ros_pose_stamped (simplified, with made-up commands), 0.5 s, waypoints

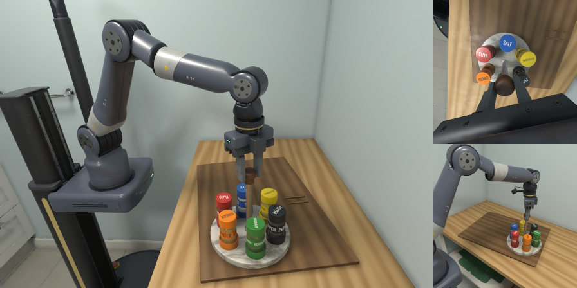R 563 -199 220, 1 -1 -100, 84 55 0, 36. Base. Camera 548 -725 556, -11 90 -43, 99 9 -6
pose: {position: {x: 0.5632, y: -0.1992, z: 0.2205}, orientation: {x: 0.476, y: 0.879, z: -0.003, w: 0.005}}
gripper: {position: 0.0364}
base: {forward: 0.0000, left: 0.0000, turn_left: 0.000}

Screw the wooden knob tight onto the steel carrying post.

pose: {position: {x: 0.5621, y: -0.1979, z: 0.2195}, orientation: {x: 0.887, y: 0.461, z: 0.003, w: 0.003}}
gripper: {position: 0.0323}
base: {forward: 0.0000, left: -0.0006, turn_left: 0.000}
